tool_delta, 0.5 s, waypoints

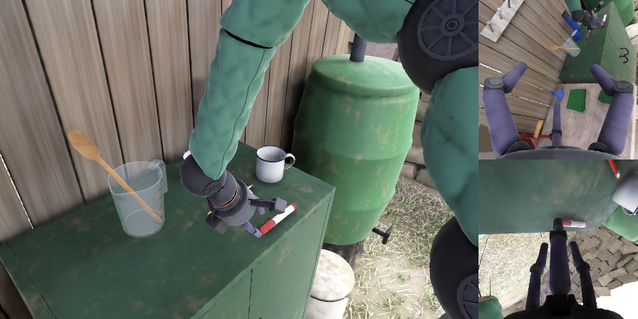R 43 527 546, 39 83 40, -32 -29 90, 48. L -241 218 -64, 6 16 99, 92 37 -11, 102. Camera 595, 1 55 83, 100 -2 0

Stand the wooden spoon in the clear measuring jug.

R480511575499498497500 L500500500500500500500
